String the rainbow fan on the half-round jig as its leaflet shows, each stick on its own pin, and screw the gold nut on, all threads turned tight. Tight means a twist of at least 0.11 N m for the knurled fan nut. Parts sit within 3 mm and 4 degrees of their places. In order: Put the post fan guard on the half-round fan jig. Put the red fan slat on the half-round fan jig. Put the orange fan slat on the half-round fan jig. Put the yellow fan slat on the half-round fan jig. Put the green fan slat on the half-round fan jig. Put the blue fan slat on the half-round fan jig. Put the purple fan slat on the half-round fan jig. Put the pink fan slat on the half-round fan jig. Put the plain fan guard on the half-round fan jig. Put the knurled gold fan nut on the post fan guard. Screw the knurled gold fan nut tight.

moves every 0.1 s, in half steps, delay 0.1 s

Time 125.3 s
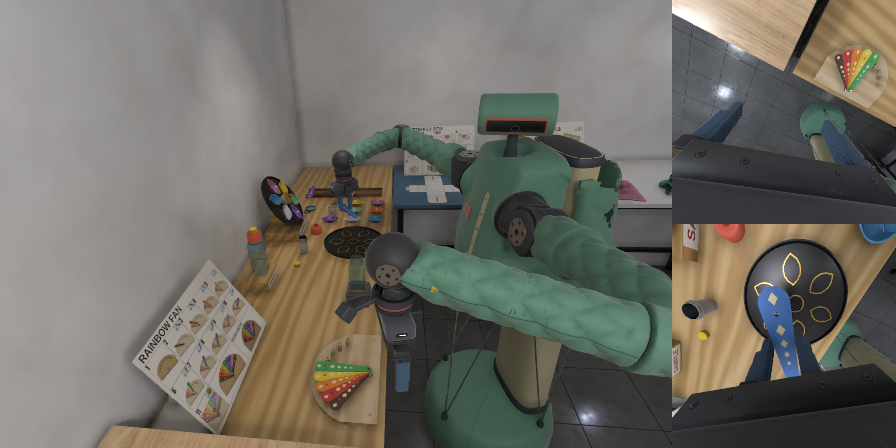C528 R496688626500600501588499548030e571642731 L517642378500600500490500600110e636617350

R489488377498482502500e372500432
R493488377500482502500e376498425
R495486378500482500500e375500416
R497486376498482500500e385500410
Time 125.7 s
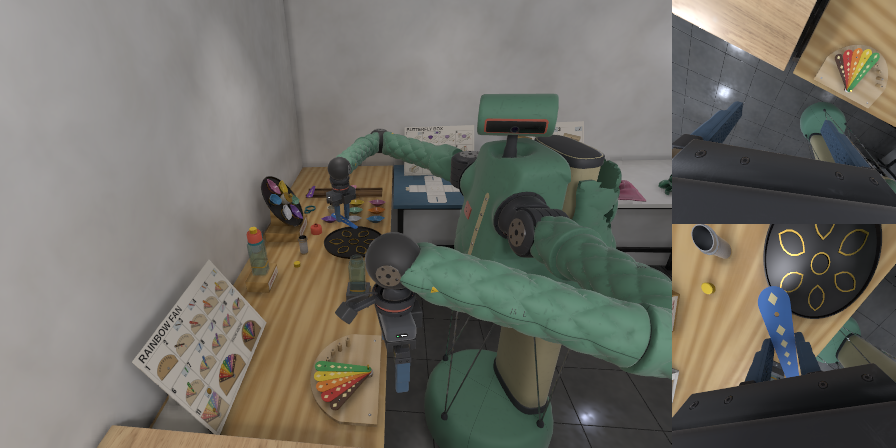C528 R493686599500600501581500559030e543641717 L517642378500600500490500600110e637617350

R499488379498482500500e392494406
R501488377500482500500
R501490379500484502500
R502492375498484502500
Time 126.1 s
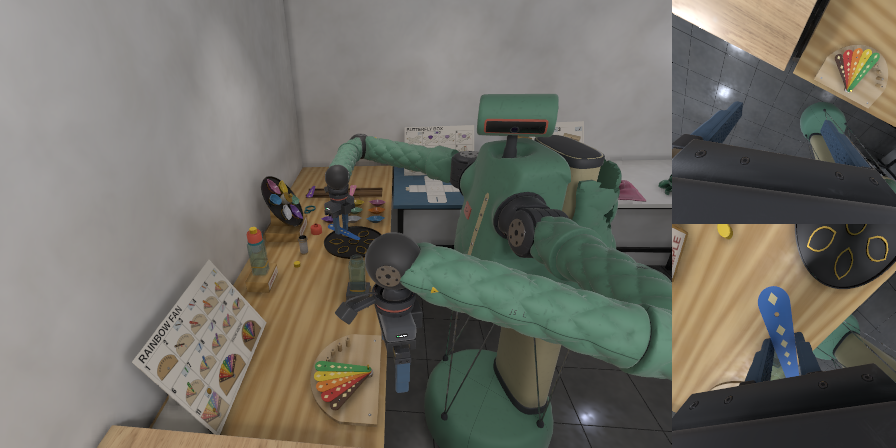C528 R492683571500600501572499570030e519640697 L517642378500600500490500600110e637617350

R501494377498484500500e416496381
R501498377498482500500e423494376
R501500377498484502500
R501504377498484502500
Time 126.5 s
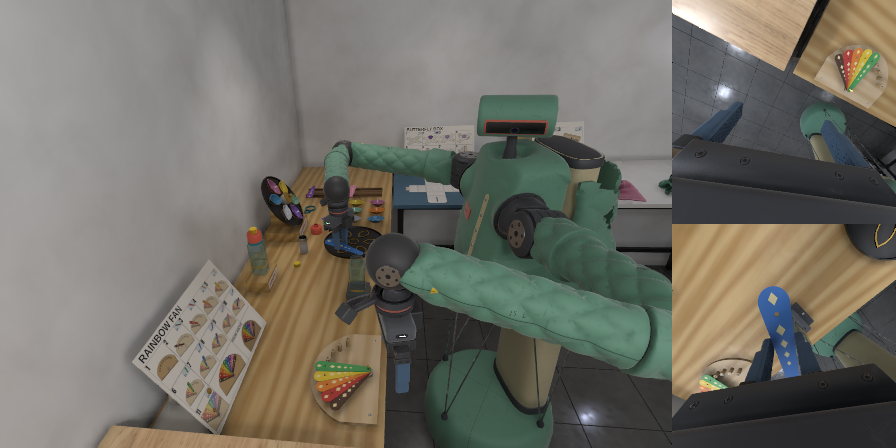C528 R491683543500600501562499578030e500639672 L517642378500600500490500600110e637617350

R501508379500484500500
R499514379500484500500
R497520378498486502500e462508368
R494530380498486502500
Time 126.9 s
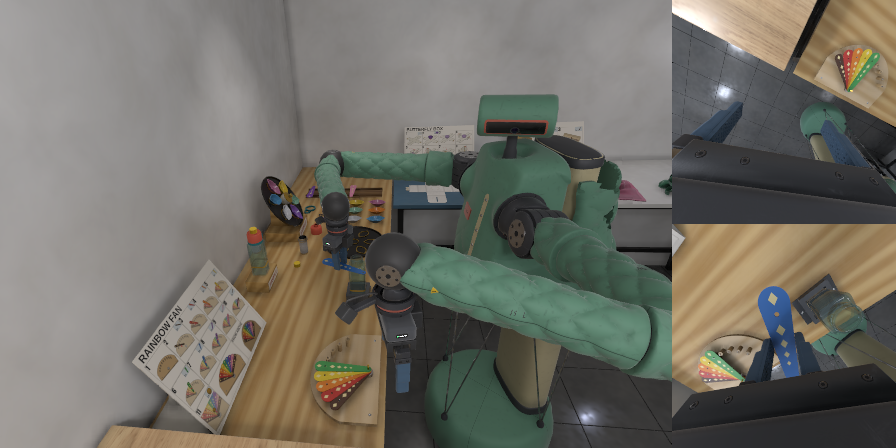C528 R490686516501600501553499585030e488640645 L517642378500600500490500600110e637617350

R493534384498486502500
R493542384498488500500
R491548387500488502500
R489552395500490502500
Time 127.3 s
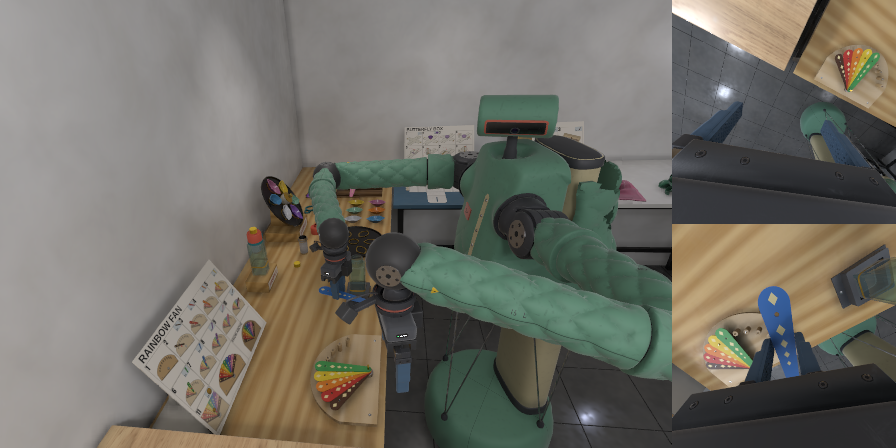C528 R488695490501600501544499590030e483643619 L517642378500600500490500600110e637617350

R488554401498490502500
R488552415498492502500
R489548430498494502500
R492544445498496502500
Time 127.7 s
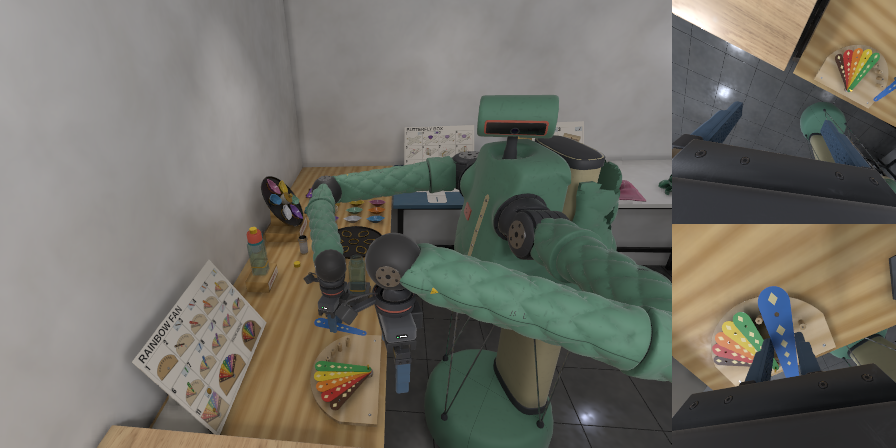C528 R486707469500600501538499593030e482649597 L517642378500600500490500600110e637617350

R493540459500496500500
R495534476
R499528487498498502500
R499524496
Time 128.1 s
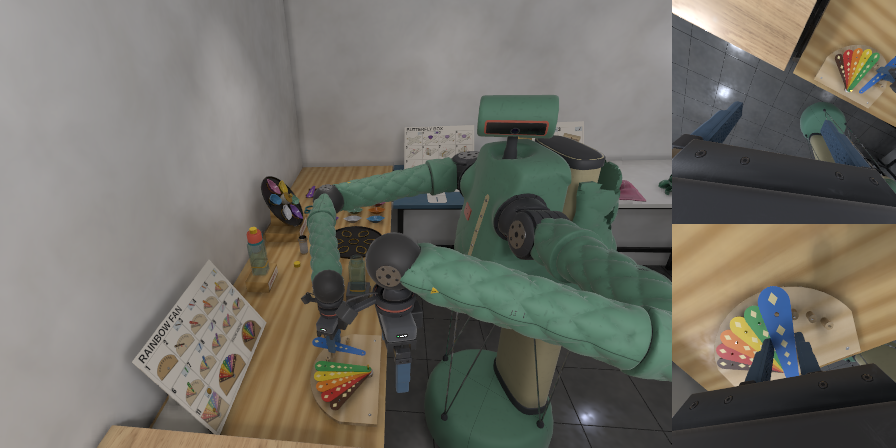C528 R484716460500600501536499593030e483654587 L517642378500600500490500600110e637617350

R500518500
R502512502500500500500
R502508502
R502504502
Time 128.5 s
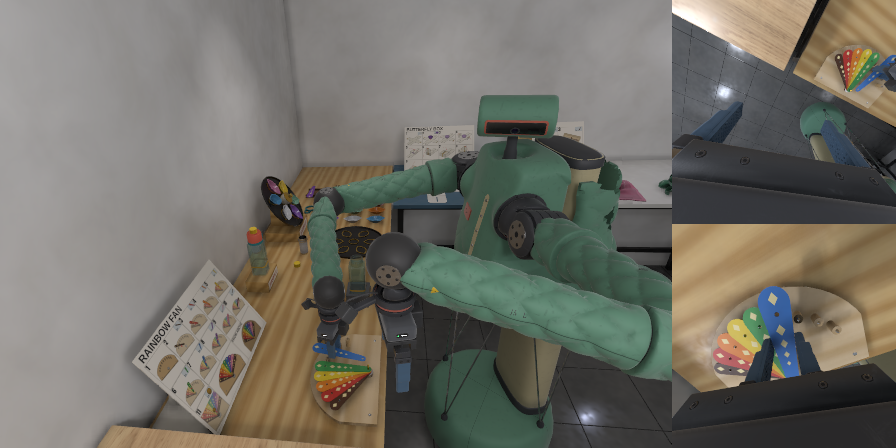C528 R484720460500600500535500594030e484657586 L517642378500600500490500600110e637617350

R502502502
hold
hold
hold
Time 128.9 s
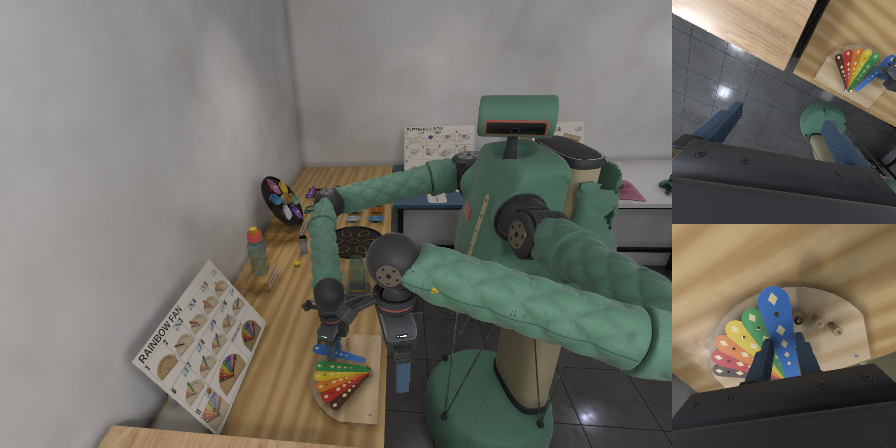C528 R484721460500600500535500594030e484658586 L517642378500600500490500600110e637617350

hold
hold
R503498505
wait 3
R502496502
hold
hold
R506496499
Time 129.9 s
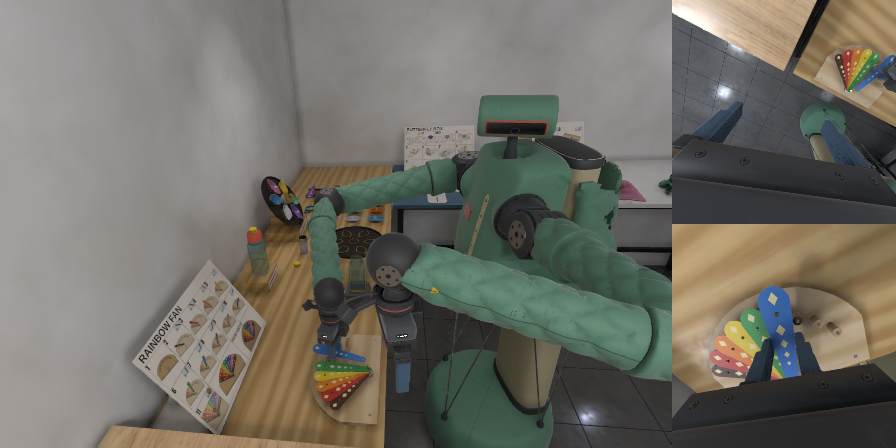C528 R484721460500600500535500594030e484658587 L517642378500600500490500600110e637617350

R511496496
R514498491
R515498489
R514500491
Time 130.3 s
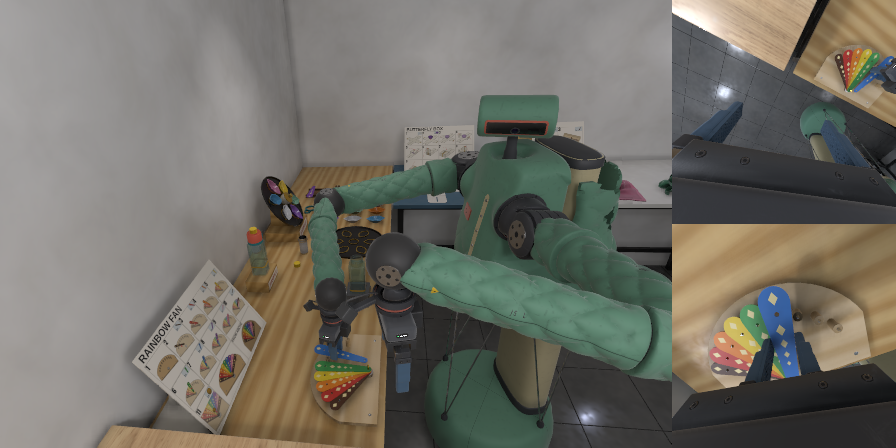C528 R486721459500600500535500594030e484658585 L517642378500600500490500600110e637617350

R512502494
R506502499
R502502500
R502502502
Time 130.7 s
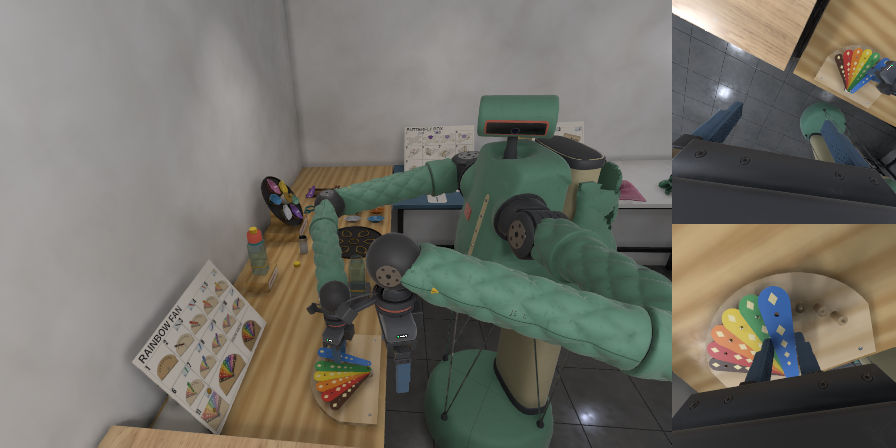C528 R488722457500600500535500594030e484658584 L517642378500600500490500600110e637617350

R502502502
R502500502
R502502502
R502502502
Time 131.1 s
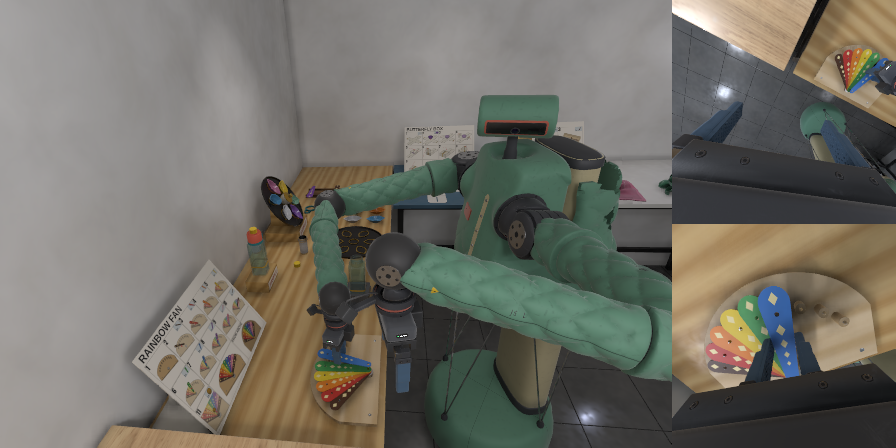C528 R488723457500600500535500594030e484659584 L517642378500600500490500600110e637617350

R502502502
hold
hold
hold
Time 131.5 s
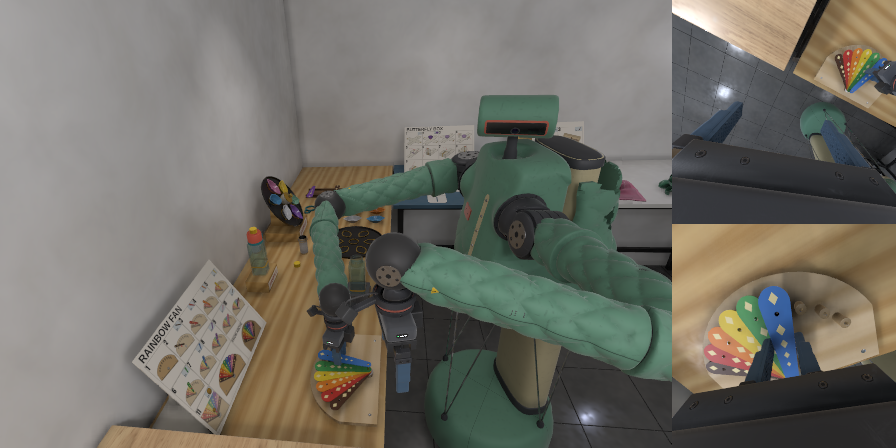C528 R488724457500600500535500594030e484659584 L517642378500600500490500600110e637617350

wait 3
R502500500
hold
R502500502
hold
hold
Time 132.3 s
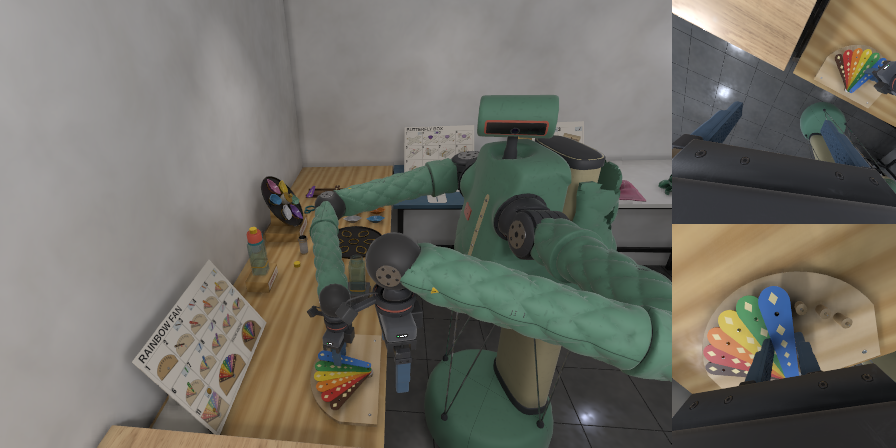C528 R488724457500600500535500594030e484659583 L517642378500600500490500600110e637617350

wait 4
R502500502
R502502502
R502504502
R502504502
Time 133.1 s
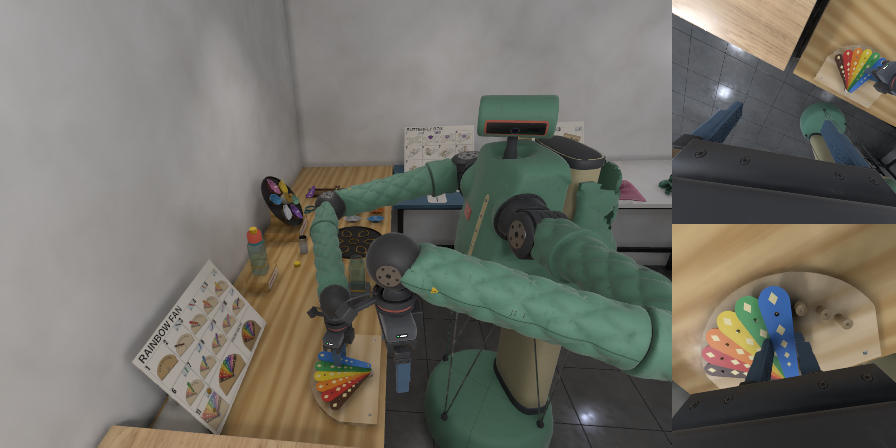C528 R487725457500600500535500594030e484660584 L517642378500600500490500600110e637617350

R502504500
R502502500500500500510
R502500502500500500508
hold
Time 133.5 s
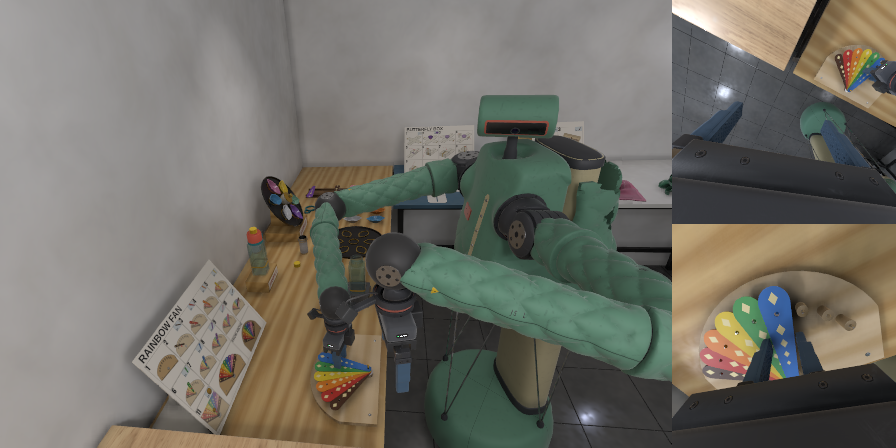C528 R488726457500600500535500594040e485661583 L517642378500600500490500600110e637617350

hold
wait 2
R502484502
R502470502
R502460502500502500500
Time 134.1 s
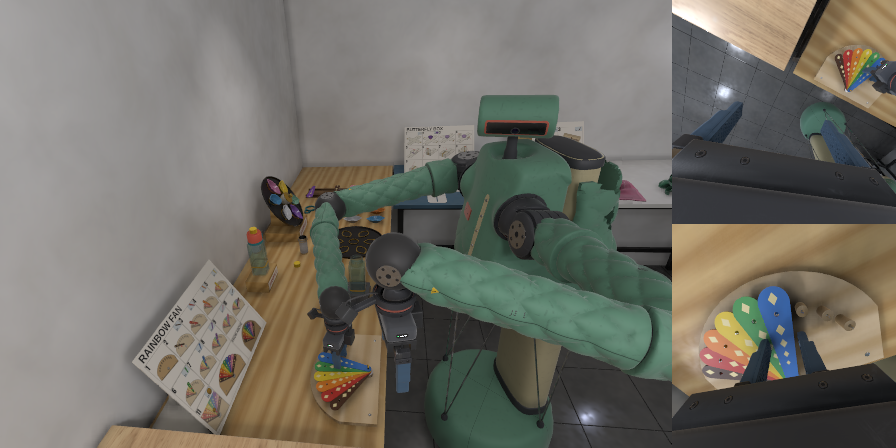C528 R488726457500600500535500594038e485660583 L517642378500600500490500600110e637617350

R502460509
R500460527500506500500
R495460548500512500500
R491454576500520500500
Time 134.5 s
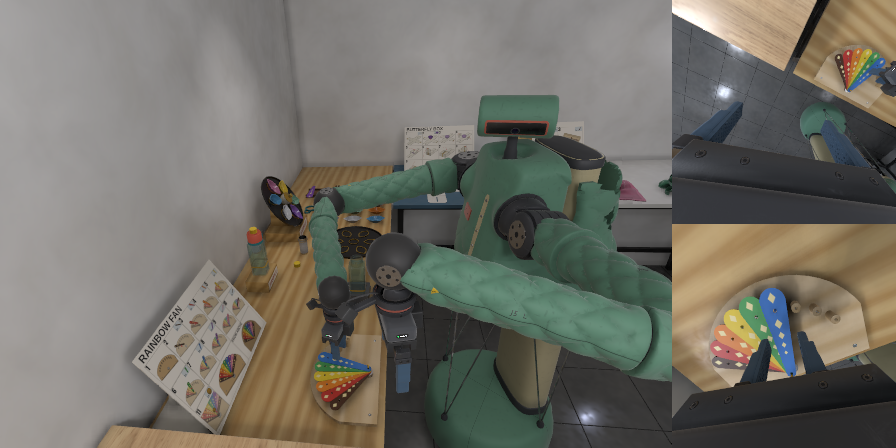C528 R487718459500600500537500593038e484656586 L517642378500600500490500600110e637617350

R488450600500526500500
R486448616500532500500
R484448624500536500500
R483450627500540500500
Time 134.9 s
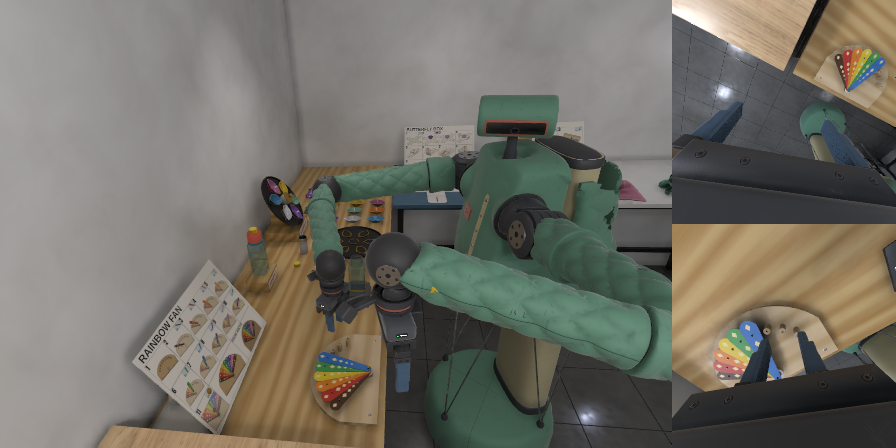C528 R485708479500600500554500584038e482651606 L517642379500600500490500600110e637617350

R483454629500544498500
R483458631500546498500
R483462629502548498500
R484466634502550500500
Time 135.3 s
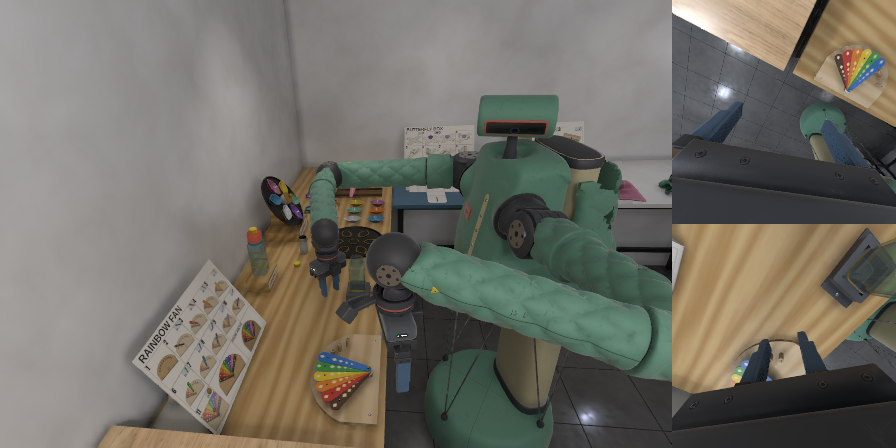C528 R481698507500600499578501563038e485647634 L517642378500600500490500600110e637617350

R485472632500550500500
R482476633500554500500
R482480633500556498500e551488612
R482484633500556498500
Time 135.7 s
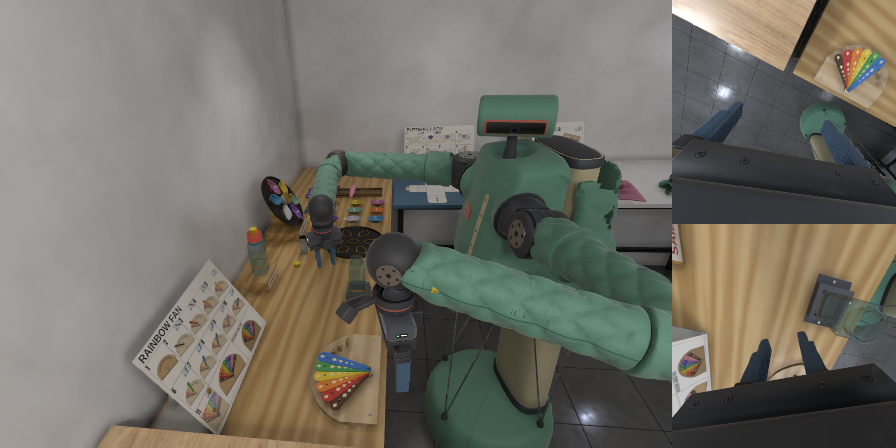C528 R477692536499600499596501528038e495645662 L517642378500600500490500600110e637618350

R482486633502558500500
R482490633502560500500
R484494634500560500500
R484494636500562500500e576496589
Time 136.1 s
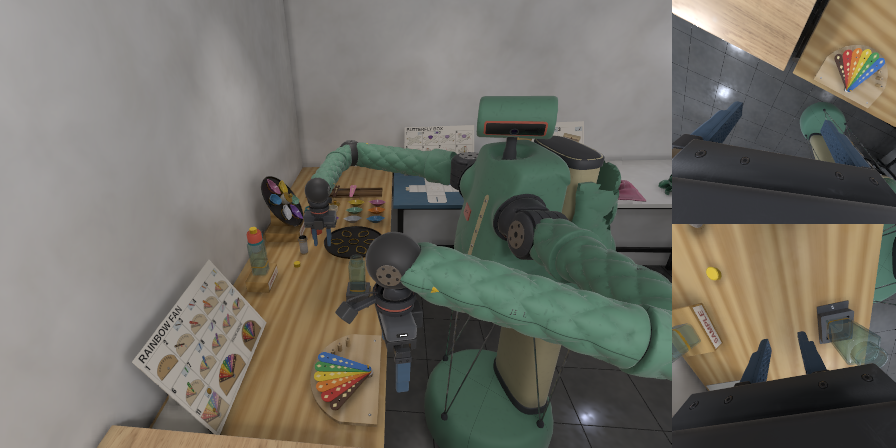C528 R474689565500600500599500483038e510643686 L517642378500600500490500600110e637618350

R483494640500564500500
R481496637500564500500
R481500637502564498500
R482496635502564500500
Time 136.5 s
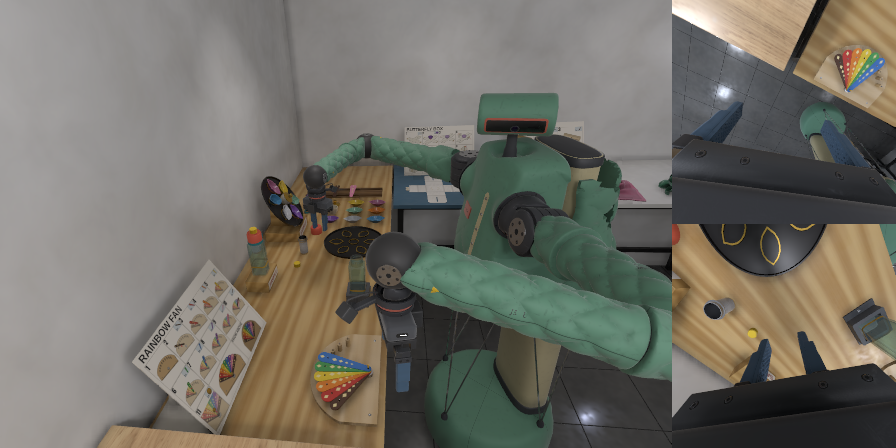C528 R470689595500600499580500440038e529643707 L517642379500600500490500600110e637618350

R481496637500564500500e579494559
R483496638500566500500
R483496638500566500500
R483498638502564500500
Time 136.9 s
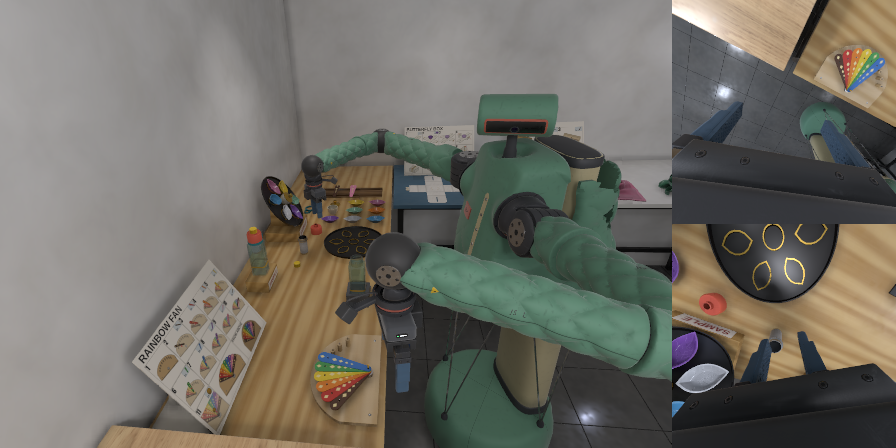C528 R466689624500600500542500409038e548642720 L517642378500600500490500600110e637618350

R482498633502562500500
R482498635500564500500
R482498635500562500500e552496526
R483498638502562500500e547496519
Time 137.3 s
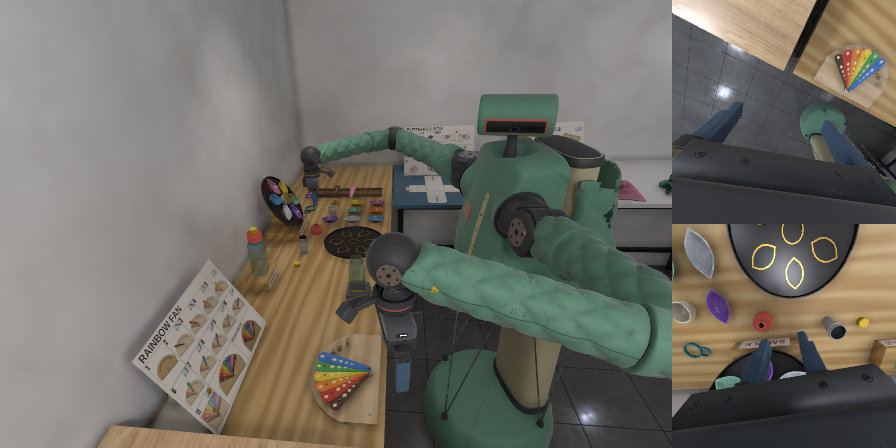C528 R462688654500600500494500400038e564643728 L517642378500600500490500600110e637618350

R484500636502562500500e540498515
R482502635502560500500e532502511
R482504635502558502500e525502508
R482508635502558502500e519502508
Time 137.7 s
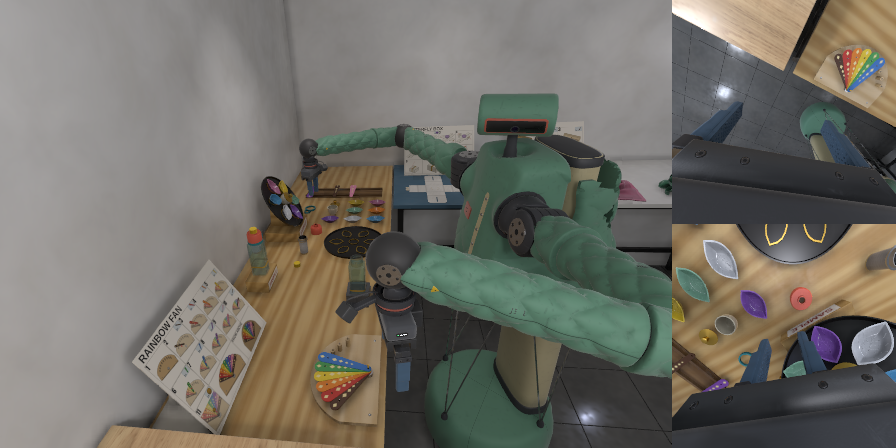C528 R459689684500600500450500413038e575642732 L517642379500600500490500600110e637618350

R484510634500554500500e510500502
R483514631500552500500
R483520629502552500500
R483524629502550500500
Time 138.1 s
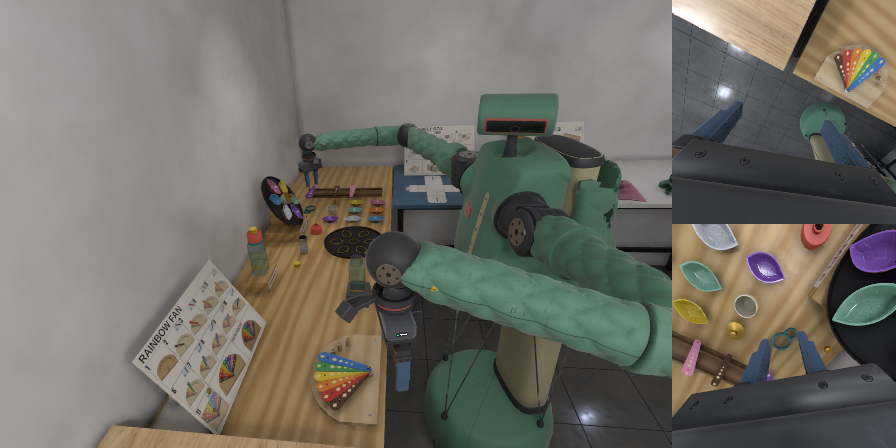C528 R455692713500600499419500442038e580642734 L517642379500600500490500600110e637617350

R482528627502546500500
R482532627502544500500
R483538627502542500500
R483540621502538502500e456506486
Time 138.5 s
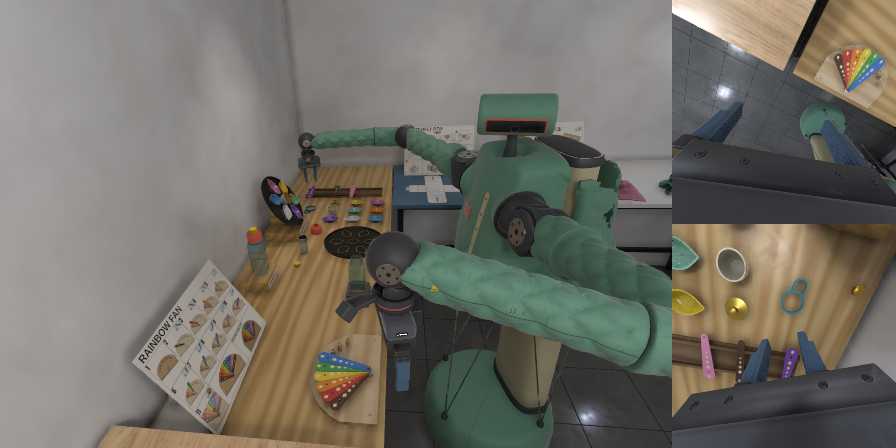C528 R451699742501600499403500475038e577643733 L517642379500600500490500600110e637617350

R485540611502534502500e451506483
R486538599502530500500
R488536581502522500500
R488532561502516500500
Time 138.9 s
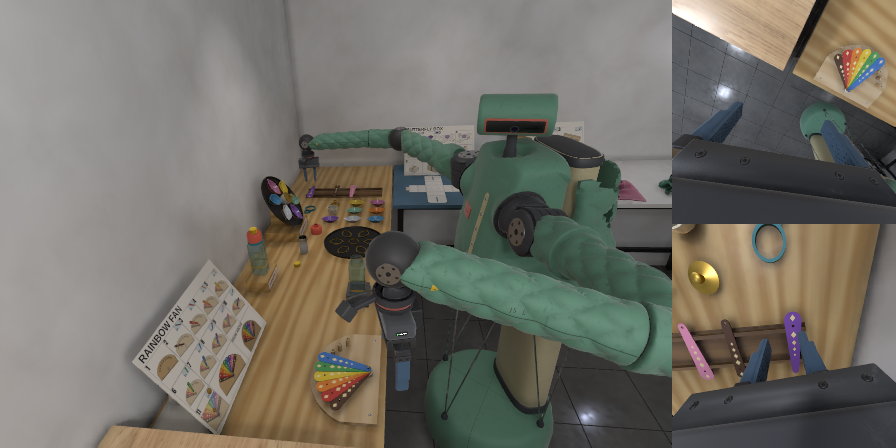C528 R448708768500600499400500502038e569645730 L517642379500600500490500600110e637618350

R493530548502512500500
R495530530502508500500
R497528514502504500500
R499524504502502500500
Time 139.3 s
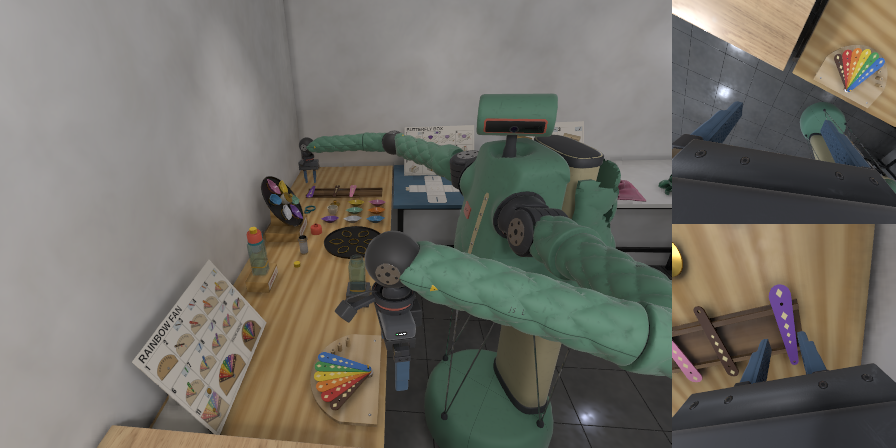C528 R447716779500600499401500513038e561648727 L517642379500600500490500600110e637618350

R502516498
R501510496
R501506496
R502504498
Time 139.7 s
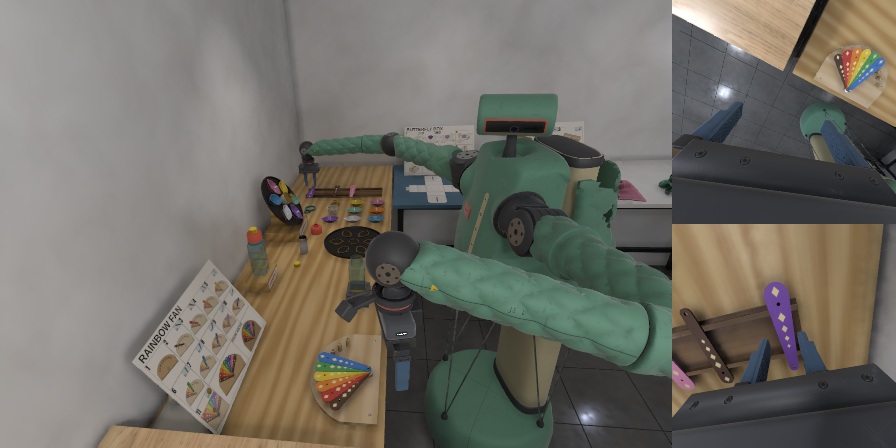C528 R446721780500600500401500513038e560649726 L517642379500600500490500600110e637618350

R502502498
hold
hold
hold
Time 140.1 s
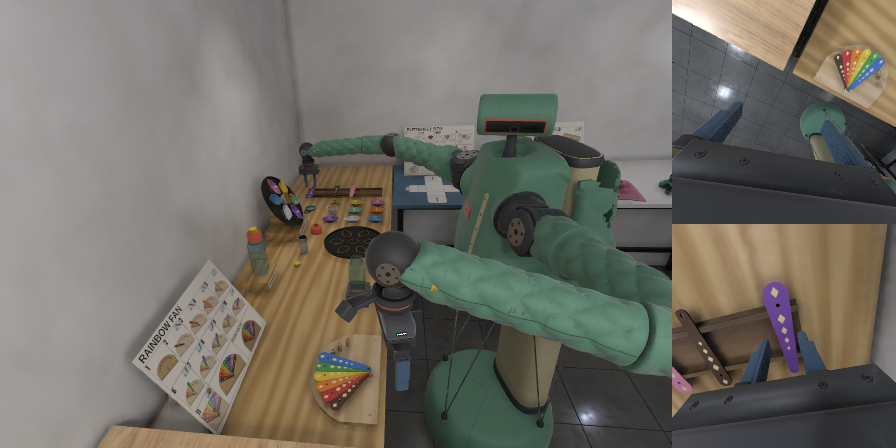C528 R446722780500600500401500513038e560650726 L517642379500600500490500600110e637618350

hold
hold
R503494495
hold
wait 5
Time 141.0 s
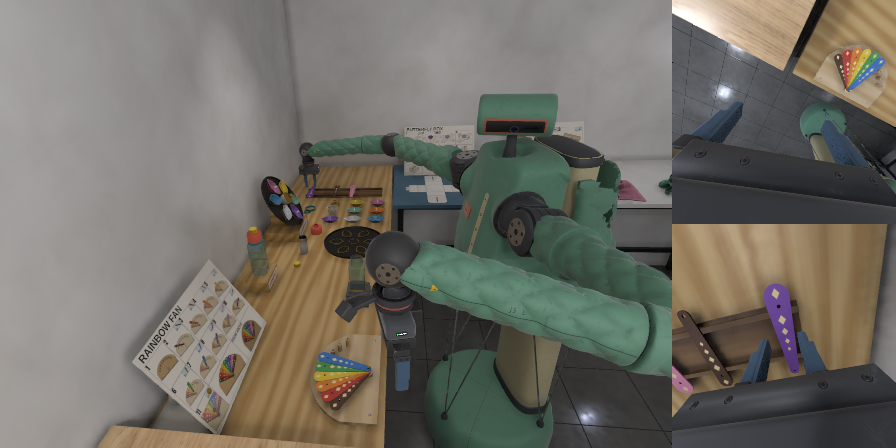C528 R446722779500600500401500513038e560650726 L517642379500600500490500600110e637618350

R498502498
R497510497
R498516498
R500518498
R501518496
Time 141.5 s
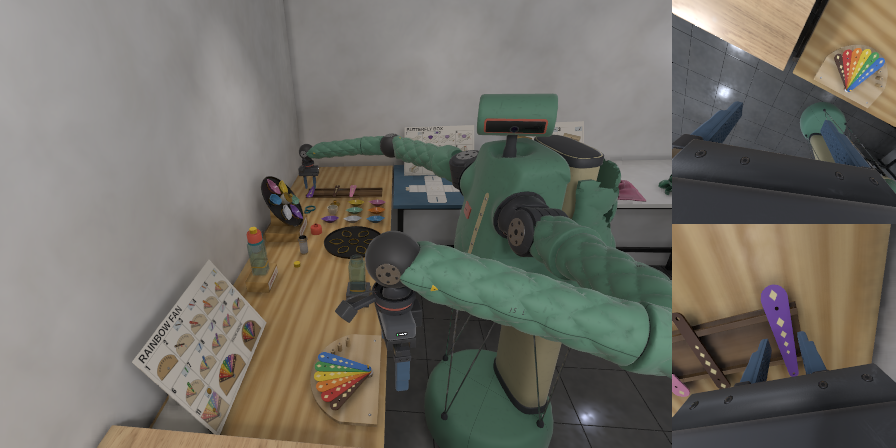C528 R446725779500600500401500513038e559651726 L517642379500600500490500600110e637618350

R503518497
R502514498
R502508498
R502504498
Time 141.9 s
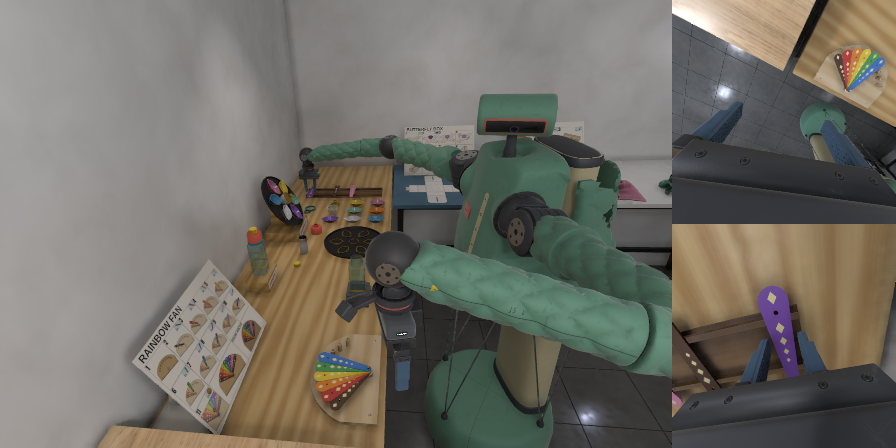C528 R446729779500600500401500513038e558652725 L517642379500600500490500600110e637618350

R502502498
hold
hold
R502494500500500500496
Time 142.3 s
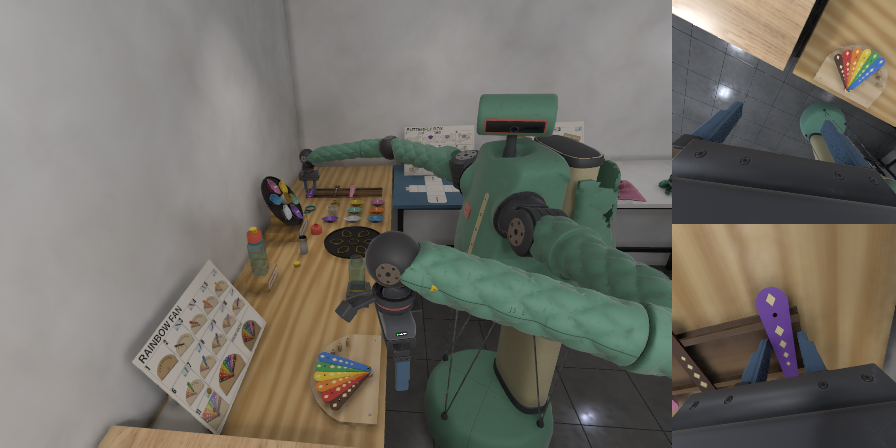C528 R445731779500600500401500513038e558653725 L517642379500600500490500600110e637618350

hold
R502496498
R503496497500500500496
hold
